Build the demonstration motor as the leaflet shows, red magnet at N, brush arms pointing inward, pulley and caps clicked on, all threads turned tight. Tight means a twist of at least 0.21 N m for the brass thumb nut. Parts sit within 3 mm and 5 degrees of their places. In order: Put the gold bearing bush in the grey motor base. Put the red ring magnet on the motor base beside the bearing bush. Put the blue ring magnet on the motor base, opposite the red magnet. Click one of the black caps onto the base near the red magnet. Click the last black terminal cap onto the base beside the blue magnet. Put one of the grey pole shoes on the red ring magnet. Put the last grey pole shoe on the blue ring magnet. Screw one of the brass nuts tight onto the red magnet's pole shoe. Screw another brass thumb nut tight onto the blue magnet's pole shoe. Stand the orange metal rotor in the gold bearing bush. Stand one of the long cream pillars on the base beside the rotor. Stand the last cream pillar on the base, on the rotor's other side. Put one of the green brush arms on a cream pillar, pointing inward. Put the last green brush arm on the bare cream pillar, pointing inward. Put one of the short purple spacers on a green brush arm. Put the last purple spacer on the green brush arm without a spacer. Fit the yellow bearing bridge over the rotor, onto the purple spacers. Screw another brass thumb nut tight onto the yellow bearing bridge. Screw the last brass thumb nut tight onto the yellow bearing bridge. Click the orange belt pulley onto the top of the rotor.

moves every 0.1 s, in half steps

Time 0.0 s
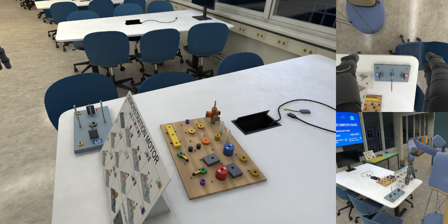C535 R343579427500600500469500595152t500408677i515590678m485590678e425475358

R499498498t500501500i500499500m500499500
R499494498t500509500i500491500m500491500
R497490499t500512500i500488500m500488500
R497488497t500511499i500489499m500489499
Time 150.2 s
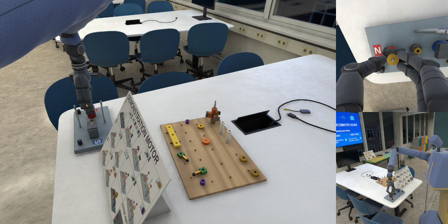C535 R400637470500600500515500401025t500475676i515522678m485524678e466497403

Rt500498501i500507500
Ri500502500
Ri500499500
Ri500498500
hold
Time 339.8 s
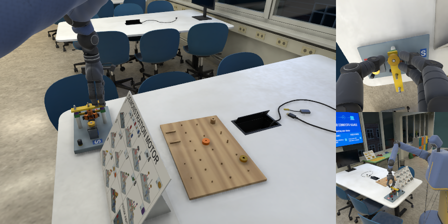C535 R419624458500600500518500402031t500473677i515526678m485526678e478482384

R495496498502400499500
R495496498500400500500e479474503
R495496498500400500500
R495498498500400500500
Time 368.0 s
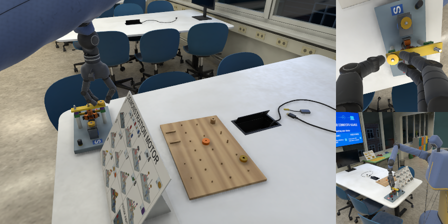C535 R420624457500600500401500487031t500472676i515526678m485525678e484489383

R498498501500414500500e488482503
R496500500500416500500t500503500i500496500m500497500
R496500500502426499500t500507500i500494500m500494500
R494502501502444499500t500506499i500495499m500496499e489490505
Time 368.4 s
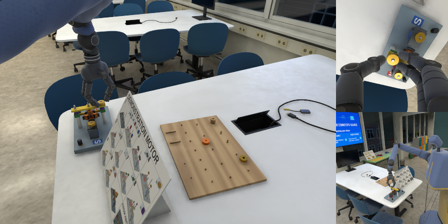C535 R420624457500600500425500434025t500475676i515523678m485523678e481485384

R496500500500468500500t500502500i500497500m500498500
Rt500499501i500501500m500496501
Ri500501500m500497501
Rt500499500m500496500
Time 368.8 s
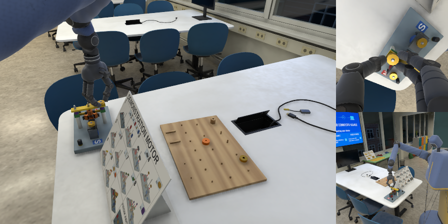C535 R419625457499600500435499424022t500476677i515523678m485519678e480484384

Rt500508497i500493498m500495498
Rt500516494i500487496m500490496
R498498501500504500500t500512496i500490497m500492497
R497496499500522500500t500513495i500489496m500491496
R499496498500540500500t500515494i500487496m500488495
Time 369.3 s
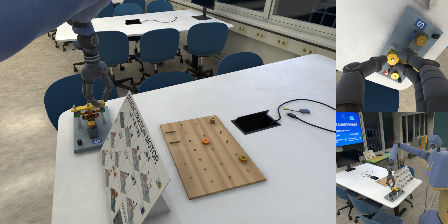C535 R419625457499600500428499431018t500479676i515521678m485518677e480485384

R499496498500550500500t500518492i500485494m500486494
R499496498500550500500t500521491i500483494m500485494e508514498
R500496496499534498500t500523490i500481493
Rt500524489i500480492
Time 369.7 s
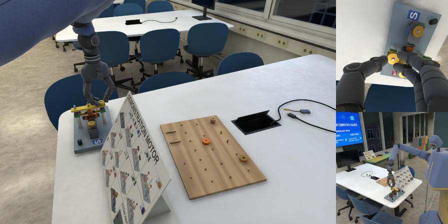C535 R419625457500600500412500453015t500479676i515520678m485514676e482487384

hold
R497498495500502500500i500480492m500488495
hold
hold
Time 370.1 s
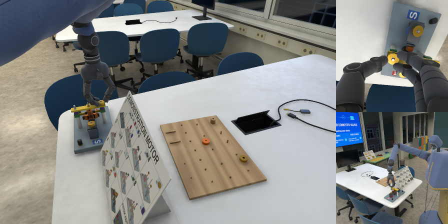C535 R419625457500600500412500453015t500479676i515520677m485514676e482487384

Rt500518492i500485494m500491496
Rt500506498i500495498m500497499
Rt500499500i500501500m500501500
Rt500498500i500502500m500502500
R498498496t500497500i500503500m500503500
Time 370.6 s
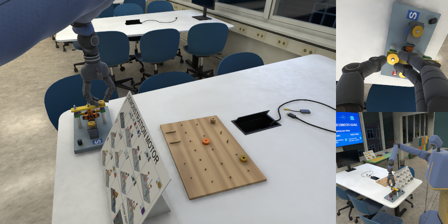C535 R419625457500600500411500454020t500476676i515522678m485516676e482487384

Rt500497500i500504500m500504500
Ri500503500
Rt500500499i500501500
Rt500501500m500501500
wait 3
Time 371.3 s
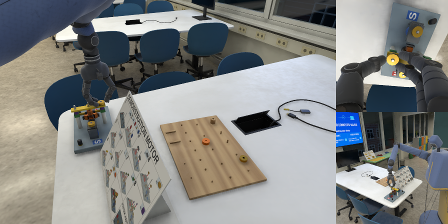C535 R419625457500600500411500454025t500475676i515525678m485519676e482487384

R497494499500462500500
R497492499500426500500
R497492499500408500500e483474501
R497498499501410497500t500503501i500497501m500504502e480474505
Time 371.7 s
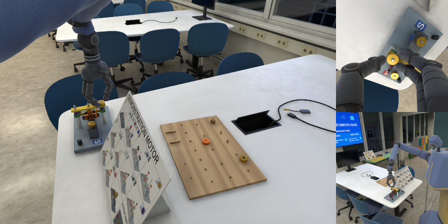C535 R419624457499600499439499421025t500475676i515525678m485520676e480483384

R496500500501424497500t500504501i500496501
R494502501500440500500t500504500i500495500
R496500500500466500500t500501500i500494500
Rt500506498i500496499m500497499
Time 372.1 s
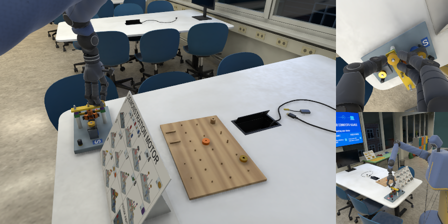C535 R419625457500600500478500403022t500477677i515521679m485523678e477480384

Rt500516494i500489496m500489497
Rt500526488i500482492m500482493
R497498499500500500500t500528487i500480491m500482493
Ri500479491
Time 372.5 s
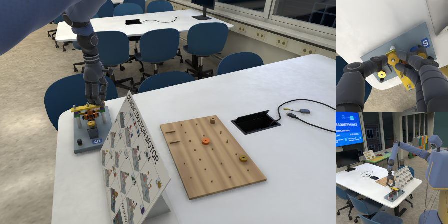C535 R419625457500600500478500402017t500480676i515520678m485519676e477480384

R497496497500504500500m500484494
R497496497500522500500e504506500
R497496497500540500500
R497496497500550500500
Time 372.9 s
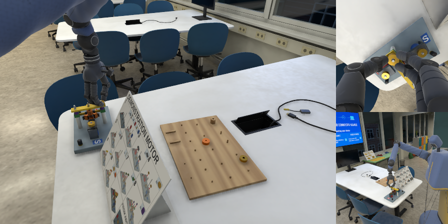C535 R419625457500600500460500408015t500480676i515518678m485518676e478481384

R497496497500550500500
R495498498500534500500
Ri500483493m500483494
hold
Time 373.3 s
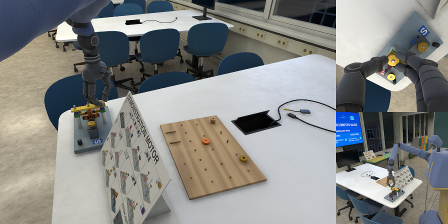C535 R420625457500600500444500417015t500481676i515517677m485519677e480484384

hold
Rt500513495i500491497m500491497
Rt500499500i500499500m500499500
Rt500499500i500501500m500501500
Rt500498500i500503500m500503500
Rt500498500i500504500m500504500
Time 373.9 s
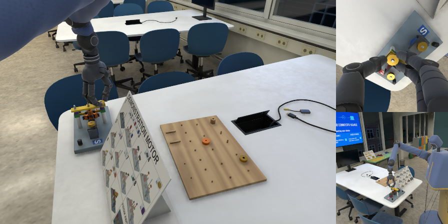C535 R419625457500600500444500417021t500477677i515520678m485521677e479484384

Rt500495500i500507500m500506501
Rt500494500i500508500m500504501
Rt500496500i500507500m500503501
Ri500503500
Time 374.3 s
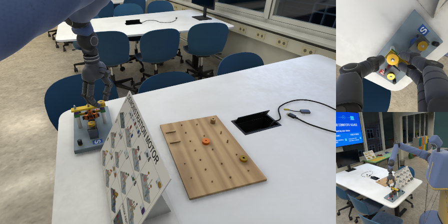C535 R419625457500600500443500417033t500471677i515528678m485525678e479484384

hold
R497486499i500499500m500502500
R499468498e498482490
R515456500e505474478
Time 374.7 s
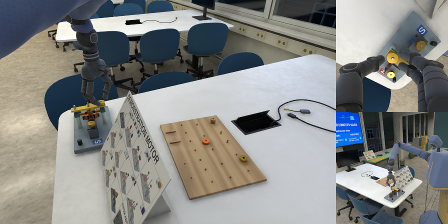C535 R420621457500600500443500418033t500471677i515527678m485527678e479482383

R544456500500498500500e517478466
R575466496498496501500e530486455
R597480495498496501500e538496449
R608492490e546510448
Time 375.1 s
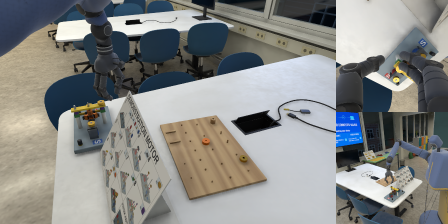C535 R436615456499600499445499416033t500471677i515527678m485527678e484478374

R612498486500496500500e561536446
R612502481t500498500i500502500m500502500e559540446
R612508480499498498500e551536448
R606510476499498498500e553546447
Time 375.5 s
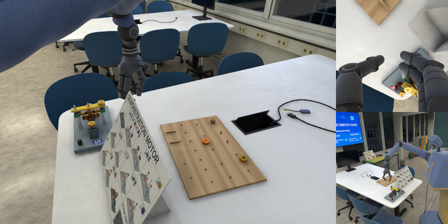C535 R460617452499600499447498415036t500470677i515529678m485529678e496484362

R606510473499496498500e551548448
R609512470499496498500e540530449
R606514467e531520453
R603514466499498498500e530520451
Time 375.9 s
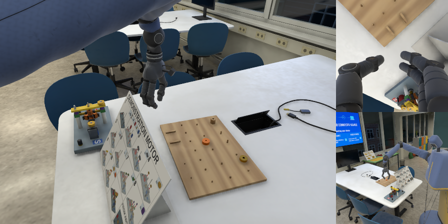C535 R483620446498600499449498414037t500470677i515529678m485529678e505490350

R603516461499496498500e538546449
R604516459e538548448
R605518456499498498500e530536451
R603516455499498498500e522522457
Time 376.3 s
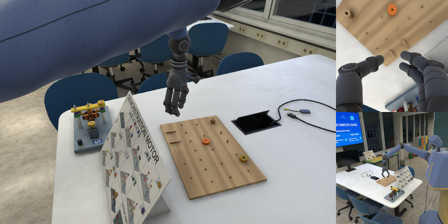C535 R506624437498600498451497413037t500470677i515529678m485529678e512497338

R598518455499496498500e520522458
R598520450e518520459
R596520449499496498500e522536457
R594520446e525548453
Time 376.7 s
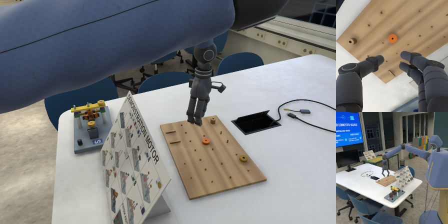C535 R526629427498600498454497411037t500470677i515529678m485529678e517502329

R595522443499498498500e519538456
R593522440500496500500
R589522439
R589524435499496498500
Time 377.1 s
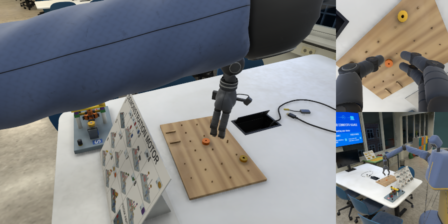C535 R546635414497600497456497410037t500470677i515529678m485529678e520508319

R585526435e515542465
R575526439499498498500e514544467
R565528441499498498500
R548524456499496498500
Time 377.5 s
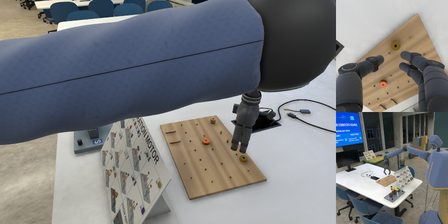C535 R562641402498600497458496409037t500470677i515529678m485529678e523515311

R531522466
R516516482
hold
hold
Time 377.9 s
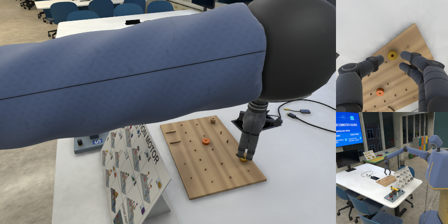C535 R565644398498600497458496409037t500470677i515529678m485529678e523517309

hold
hold
hold
R497494499
hold
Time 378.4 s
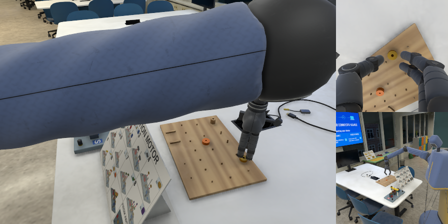C535 R565644398498600497458496409037t500470677i515529678m485529678e523517309

hold
hold
R496510502500494500500
R496524502500488500500e502526514
R496532500500488500500e504538509
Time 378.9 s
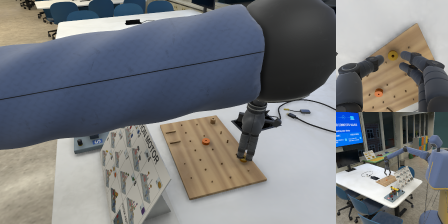C535 R565647399498600497462496407037t500470677i515529678m485529678e524519310

R497534497500490500500t500504500i500496500m500496500e504538509
R497526499t500512500i500488500m500488500e502522508
R497516499t500512500m500488500e501516511
R496504500t500501500i500499500m500499500
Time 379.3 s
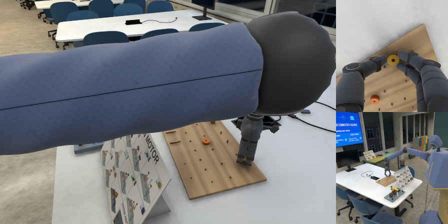C535 R565653399498600497466496406021t500478677i515522678m485521679e524523310

Rt500504498i500497498m500497498
R497502499t500510496i500493497m500493497
Rt500515494i500488496m500488496
hold
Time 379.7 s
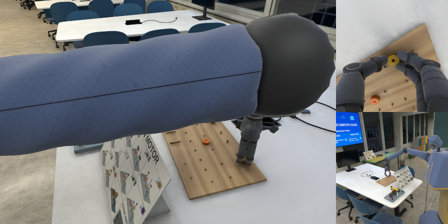C535 R565653399498600497466496406019t500479676i515521677m485521678e524523310

Rt500514495
R497498497
R497488497
R496476500
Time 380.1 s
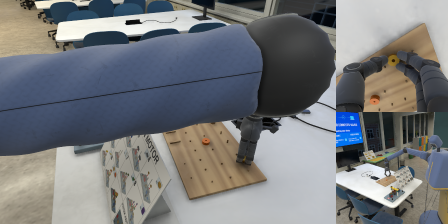C535 R565653399498600497466496406018t500480676i515520677m485520677e524523310

R489462509500494500500
R480454523500488500500
R461448544499484498500
R445452558499480498500
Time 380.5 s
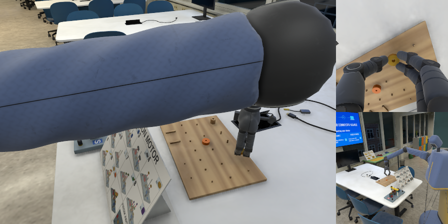C535 R561645404499600497473497404018t500480676i515520677m485520678e523519312

R431454569500476500500e488474556
R421458573500476500500
R415460574500476500500
R412462571498476501500
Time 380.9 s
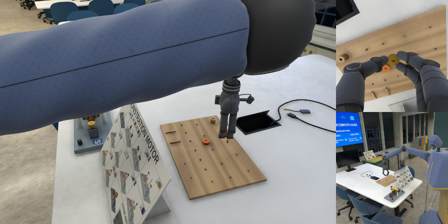C535 R546636419500600497490497401018t500480676i515520677m485520677e521513322

R409464566498476501500
R405466566501478502500e481478559
R400468561501478502500
R399468557500478500500
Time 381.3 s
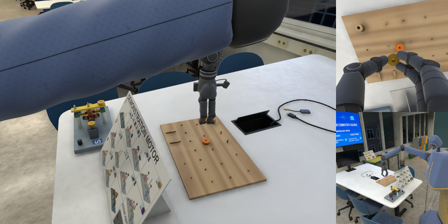C535 R527630433500600496507496400018t500480676i515520677m485520677e517508333

R397470554500478500500
R398470551501478502500
R396472546501478502500e476480553
R390472544501478502500
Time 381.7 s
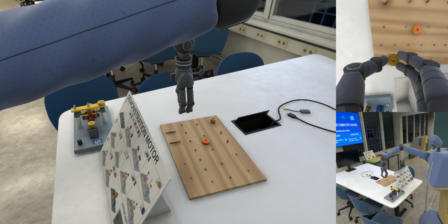C535 R506625443501600497523496403018t500480676i515520677m485520677e513504343

R389472540500478500500
R391474535498480501500
R391476530498480501500
R387476528501478502500e470482549
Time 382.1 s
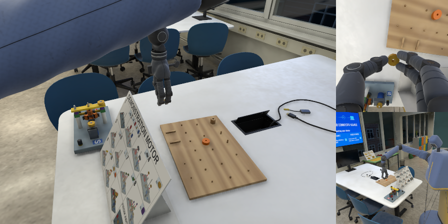C535 R483619451502600496537496407018t500480676i515520677m485520677e507500354

R385478522501478502500
R383478518501478502500e461466549
R383480514500478500500e453454550
R383478510500478500500e453462550
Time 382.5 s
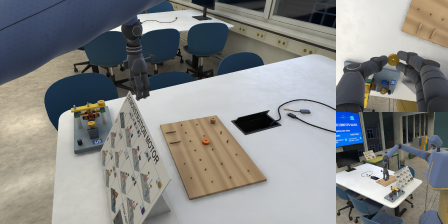C535 R459616456502600497552496415018t500480676i515520677m485520677e498491365

R383482503498478501500e460480547
R384482502499478503500e464488545
R382486497501478502500e465490543
R380486493501478502500e461490544
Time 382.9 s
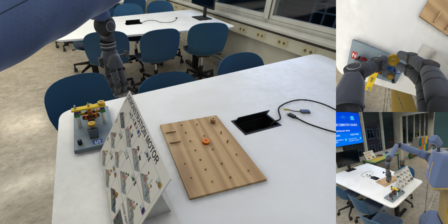C535 R435612456502600497565496424018t500480676i515520677m485520677e489486375

R382490488500476500500
R381492484498476501500
R384498478498476501500
R389500474499476503500
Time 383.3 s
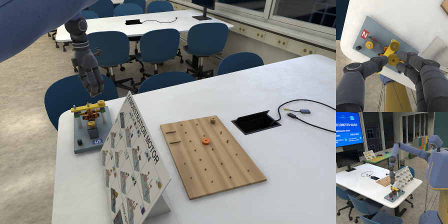C535 R411611453503600497577496437018t500480676i515520677m485520677e479484385

R404506474501478502500e462500537
R418514476501480502500e465502534
R441520481500484500500e476512529
R464524488498488501500e488520521
